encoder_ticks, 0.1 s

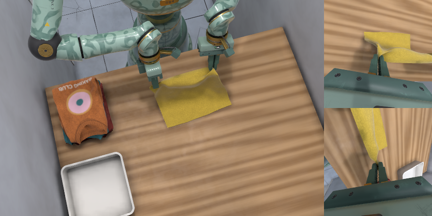R joints 43 31 -96 114 45 -99 34, 323 -100 156, 42 -1 -91, 91 0 42, 6. L joints -6 19 -38 118 27 -93 64, 314 111 153, 41 -11 -91, -13 -99 6, 4. Torso joints 539. Base. Camera 703 -166 1302, -24 6 -97, 26 96 -1
2540,2405,959,3350,2559,919,2431,6,1982,2261,1615,3386,2351,985,2779,4,539,0,0,2048

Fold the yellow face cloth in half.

2509,2405,942,3351,2516,920,2451,7,1949,2269,1596,3386,2298,1022,2791,0,539,0,0,2048
